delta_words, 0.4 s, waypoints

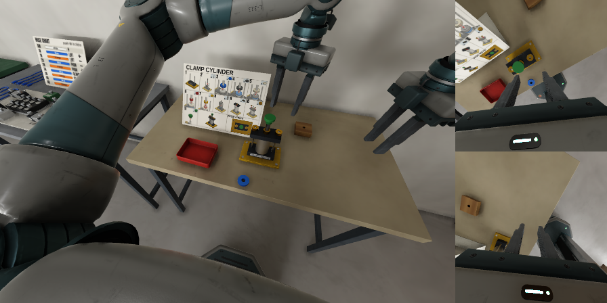R 405 318 283, 0 100 0, 0 0 -100, 36. L 174 288 409, 0 100 -1, 77 0 -64, 60. Base. Head 16 51. Camera 583, 0 78 63, 100 0 0

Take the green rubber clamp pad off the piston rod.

R left 5 down 20 away 10 cw 19 L left 20 down 20 away 40 cw 14 B500499499 E500500
